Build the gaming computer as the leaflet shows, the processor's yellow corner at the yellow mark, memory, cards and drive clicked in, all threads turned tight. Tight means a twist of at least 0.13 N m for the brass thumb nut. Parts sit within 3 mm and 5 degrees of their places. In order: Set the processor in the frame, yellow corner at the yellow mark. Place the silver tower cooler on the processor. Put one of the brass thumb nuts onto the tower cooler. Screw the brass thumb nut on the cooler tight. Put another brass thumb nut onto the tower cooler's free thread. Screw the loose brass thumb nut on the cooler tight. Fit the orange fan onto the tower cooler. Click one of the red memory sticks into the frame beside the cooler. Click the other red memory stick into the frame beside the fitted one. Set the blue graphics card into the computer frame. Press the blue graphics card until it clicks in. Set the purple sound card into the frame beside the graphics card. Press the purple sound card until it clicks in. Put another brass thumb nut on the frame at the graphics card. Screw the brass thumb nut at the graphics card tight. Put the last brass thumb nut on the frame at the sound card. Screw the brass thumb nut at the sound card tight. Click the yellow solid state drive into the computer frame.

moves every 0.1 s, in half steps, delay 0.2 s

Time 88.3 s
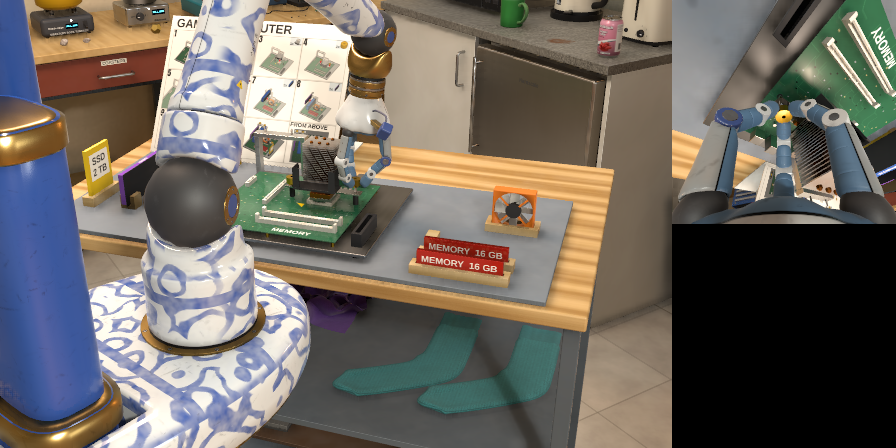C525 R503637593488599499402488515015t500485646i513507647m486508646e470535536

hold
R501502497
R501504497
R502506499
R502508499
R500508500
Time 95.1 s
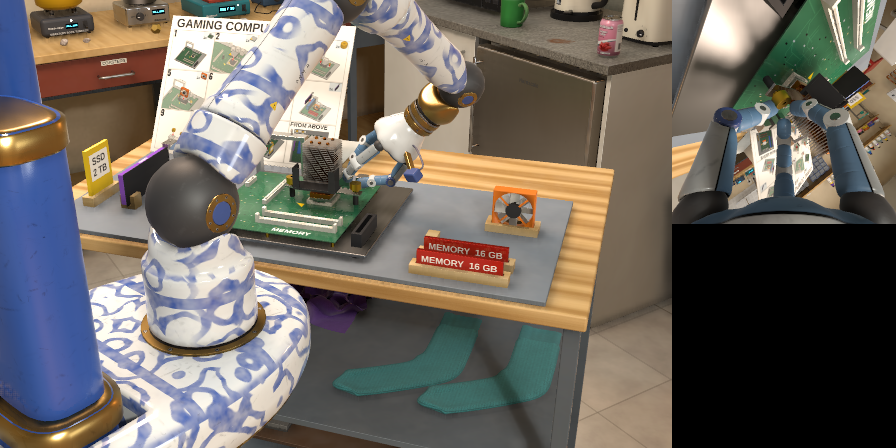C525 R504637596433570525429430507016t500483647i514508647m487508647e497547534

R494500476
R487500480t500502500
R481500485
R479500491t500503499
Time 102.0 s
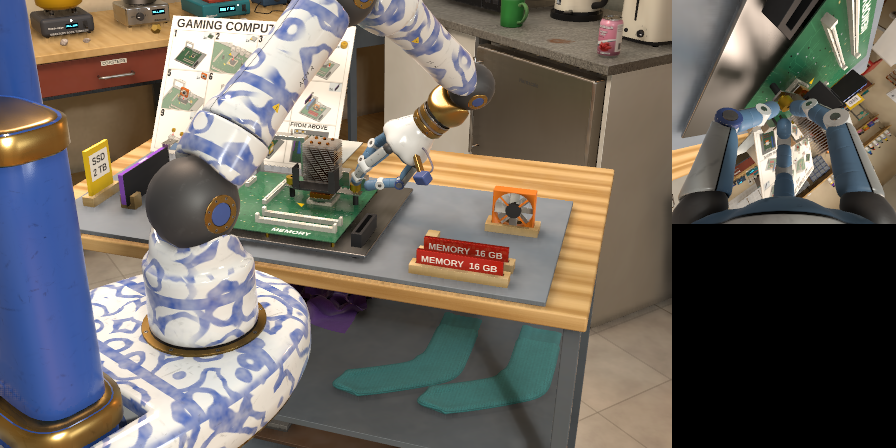C525 R506637596433570525429430507015t500485646i514508647m487508647e498548535

R501500484
R508500480
R505500475
R497500477
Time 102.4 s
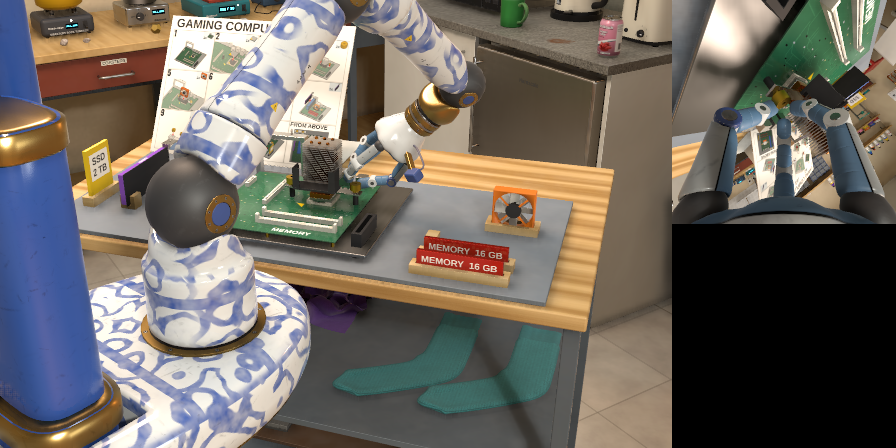C525 R504637596433570525429430507016t500484646i514508647m487508647e497547534

R490500481t500501500e489488497
R484500483
R480500488t500502500
R485500490
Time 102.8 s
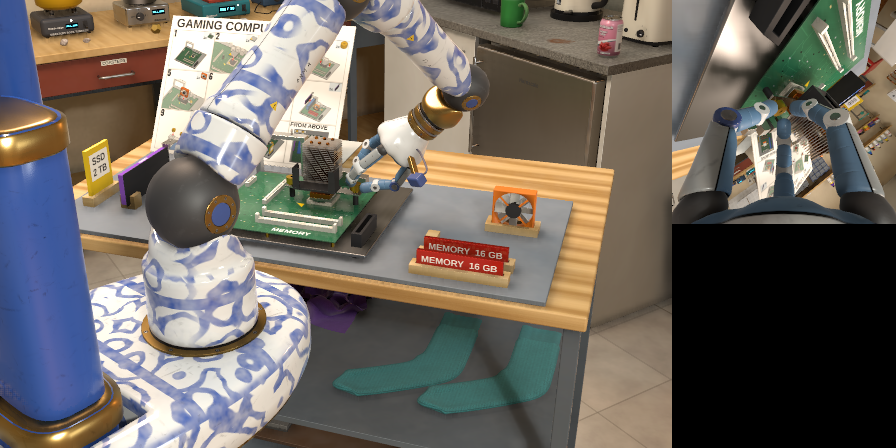C525 R504637591433570525429430507017t500482647i514508647m487508647e496544532

R499498485t500503499
R518500495
R535500515
R527500538t500499500
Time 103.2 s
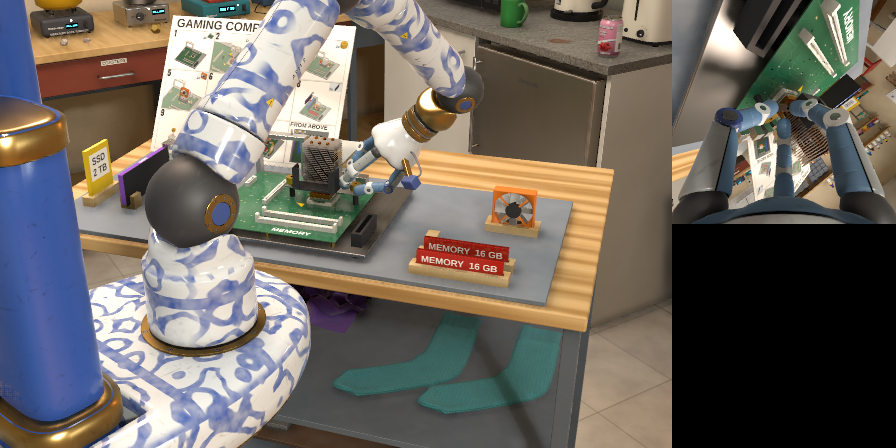C525 R503637589433570525429430507016t500484647i514508647m487508647e495543531

R502500551
R482500539
R479500511
R488500490
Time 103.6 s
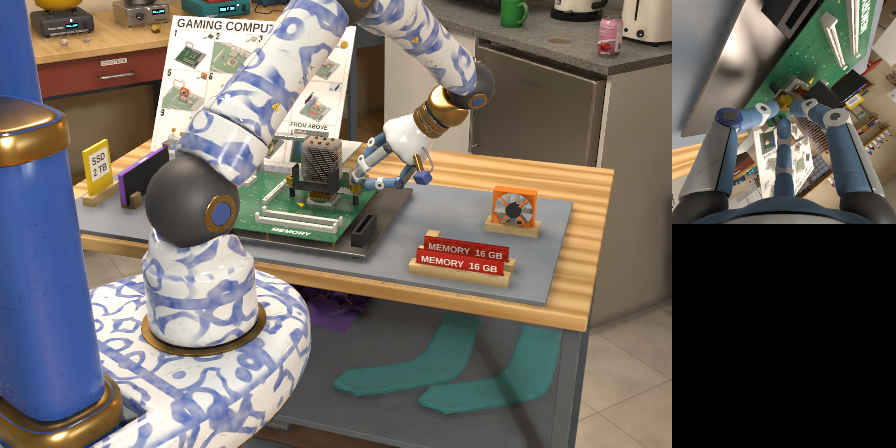C525 R506637596433570525429430507016t500484646i514508647m487508647e498548535

R501498484
R506500481
R504500478
R497500477t500502500
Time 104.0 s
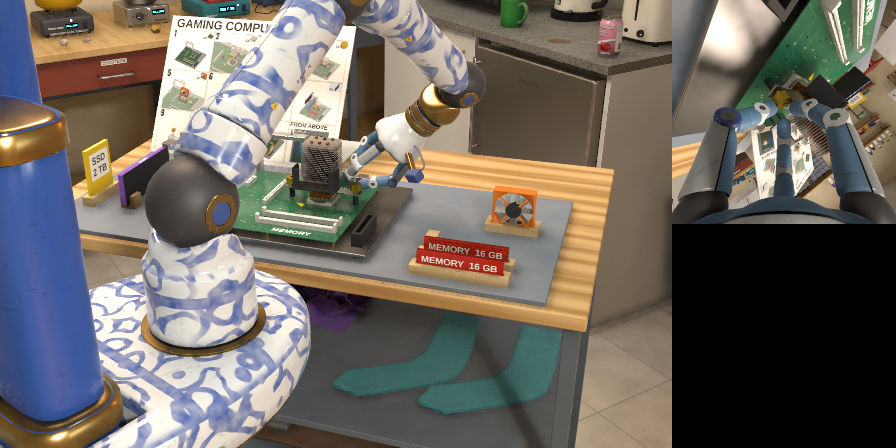C525 R505637595433570525429430507017t500483647i514508647m487508647e497546533

R491500478
R484498483
R478500489t500503499
R485500490
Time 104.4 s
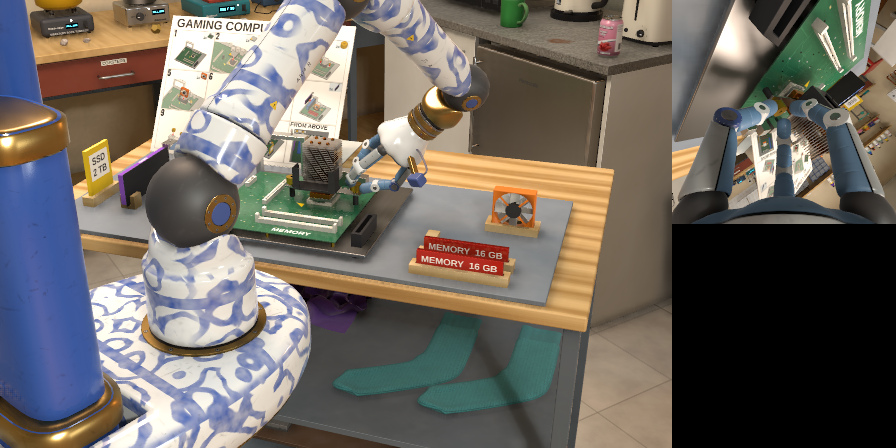C525 R504637591433570525429430507017t500482647i514508647m487508647e497544531

R500500487
R520500494t500503499
R535500515t500501500e513522516
R525500539t500499500
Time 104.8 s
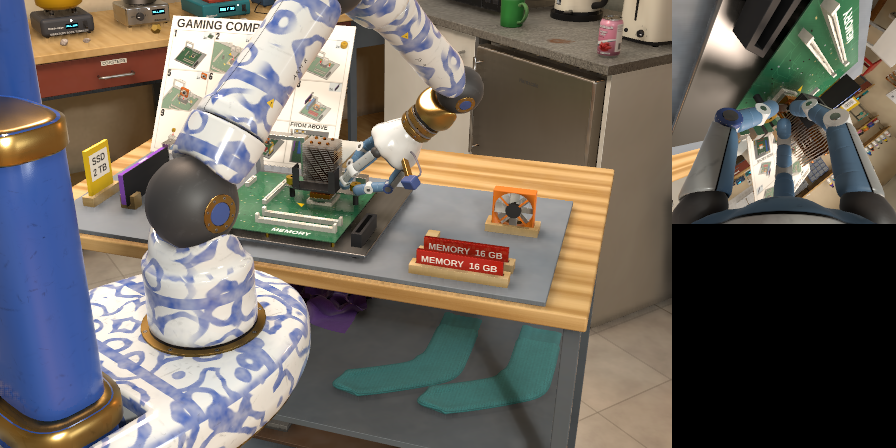C525 R502637589433570525429430507015t500485647i514508647m487508647e496543530

R500500552
R484500538
R479500511
R488500490
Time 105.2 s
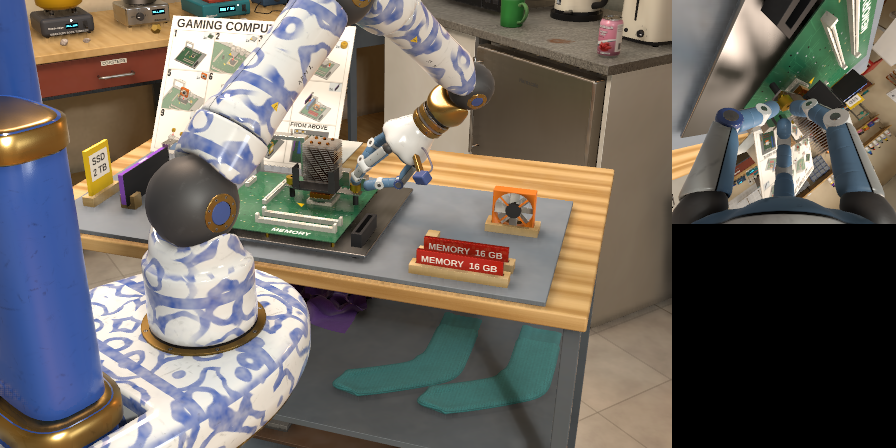C525 R506637597433570525429430507016t500485646i514508647m486508647e498548535

R501498484
R508498480
R506500477
R497500477
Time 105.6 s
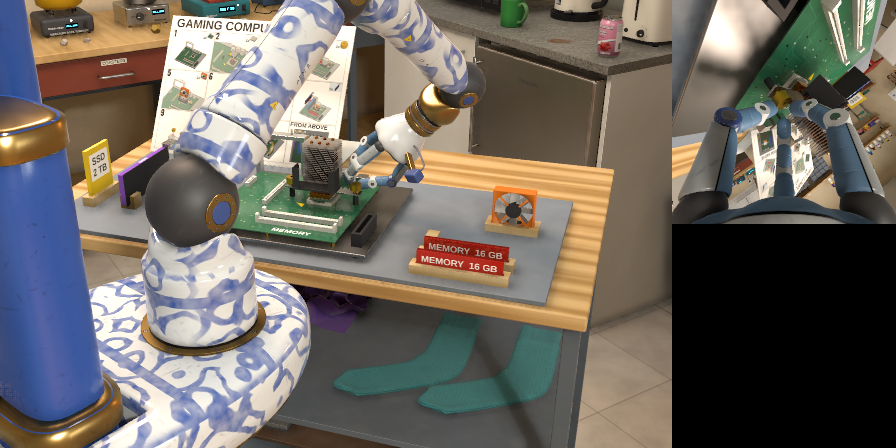C525 R505637596433570525429430507016t500483647i514508647m487508647e497546534

R489500479
R484500483
R480500488t500502499
R485500490t500503499
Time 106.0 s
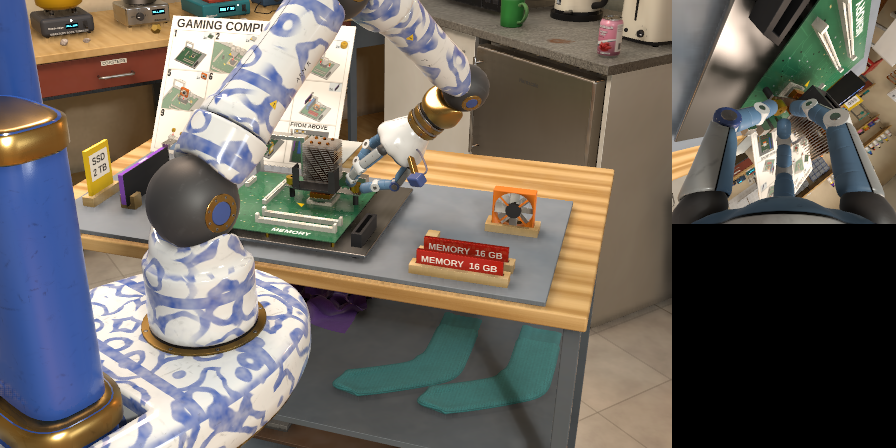C525 R505637592433570525429430507017t500483647i514508647m487508647e497545532

R499498485
R518500495
R535500515
R527500538t500499500
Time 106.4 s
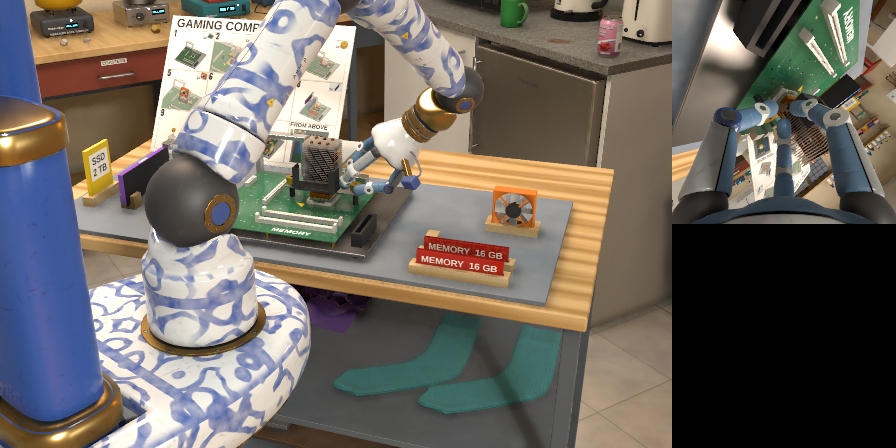C525 R503637589433570525429430507015t500485646i514508647m487508647e496543531

R502500551
R482500539
R477500512
R486500491
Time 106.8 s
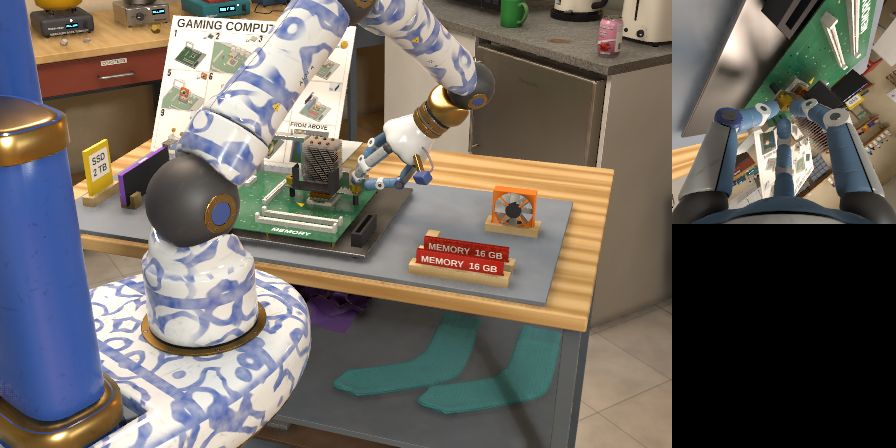C525 R506637596433570525429430507016t500484646i514508647m486508647e498548535

R503498485e494494497
R508500480t500501500
R504500478
R498498479
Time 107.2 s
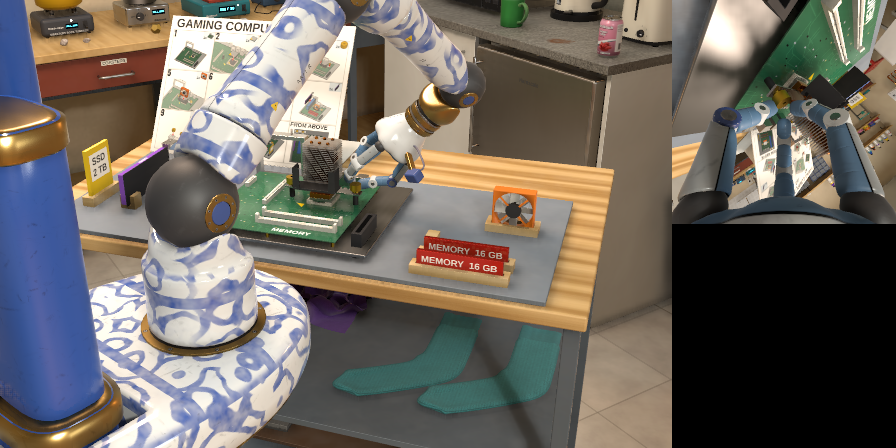C525 R505637595433570525429430507016t500483646i514508647m487508647e497547534

R492500480
R484500483t500502500
R478500489
R481498494t500503499
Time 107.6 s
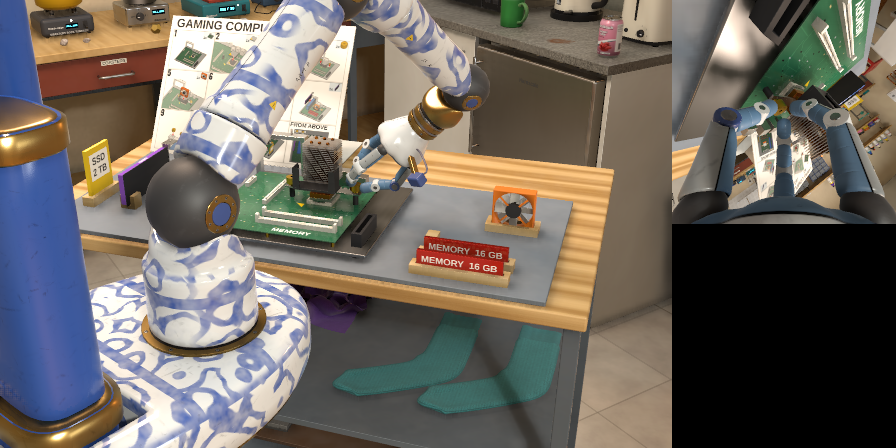C525 R505637592433570525429430507017t500483647i514508647m487508647e497545532

hold
R495500503
Rt500504499
hold
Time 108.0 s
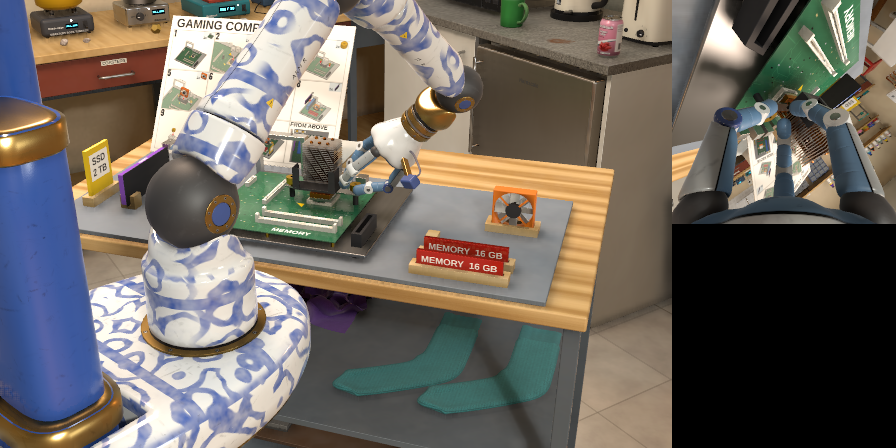C525 R502637590433570525429430507017t500483647i514508647m487508647e495543531

hold
Rt500504498
hold
R500500500
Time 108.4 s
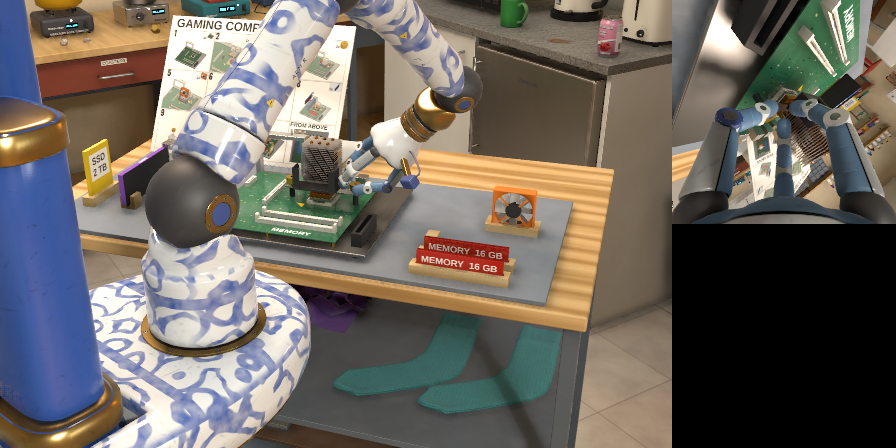C525 R502637590433570525429430507016t500484647i514508647m487508647e495543531

R506500495
R515500499
R526498525
R525500543t500498501
R507500535
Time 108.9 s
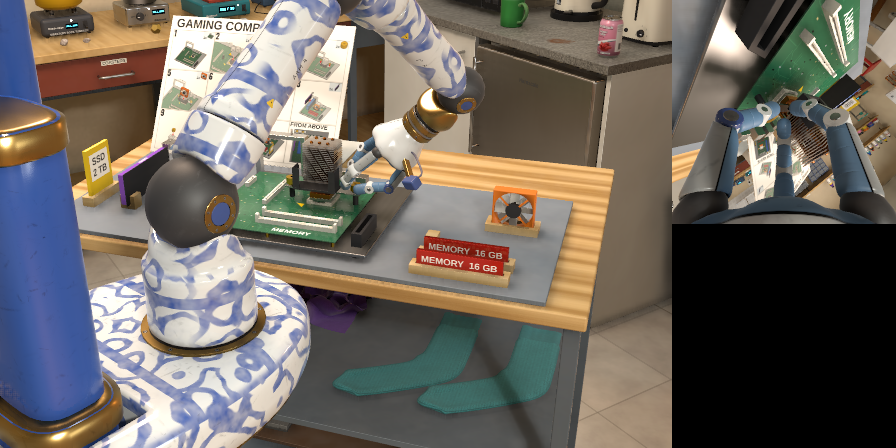C525 R503637589433570525429430507014t500487646i514508647m487508647e496544531

R489500506t500498501
R490498485
R494500480
R492500480
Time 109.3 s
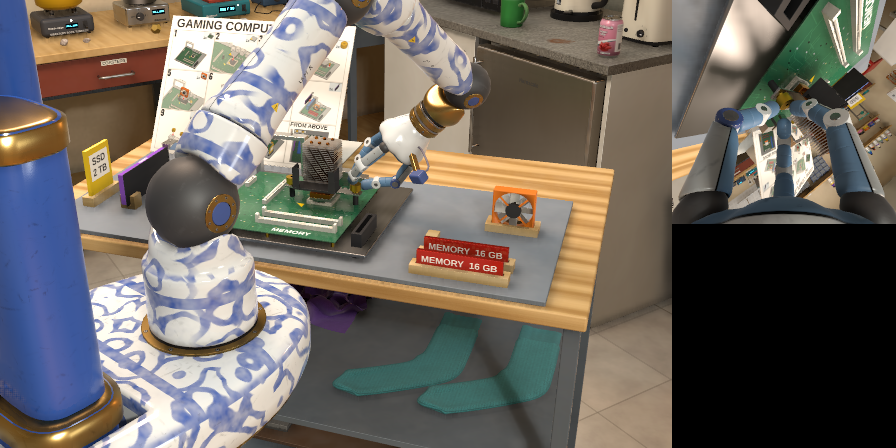C525 R505637595433570525429430507016t500484647i514508647m487508647e498547534

R487500480
R489500488t500502499
hold
hold
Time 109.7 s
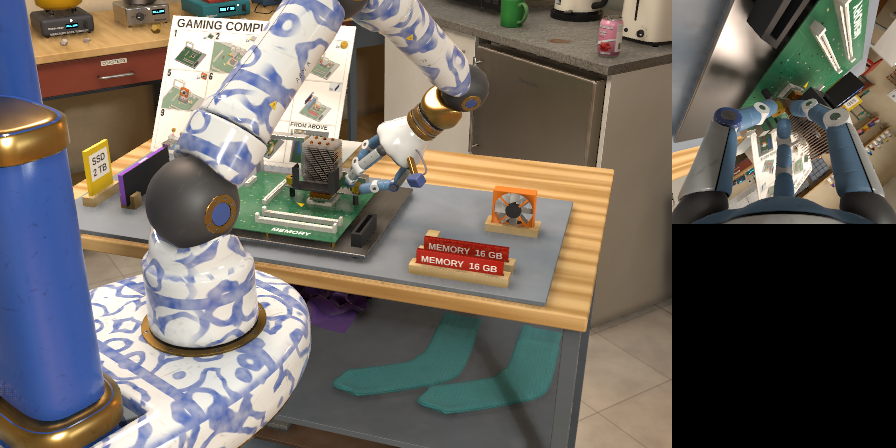C525 R504637590433570525429430507017t500482647i514508647m487508647e497544531

R506500495t500503499
R513498491
R521498501
R521500518t500499500
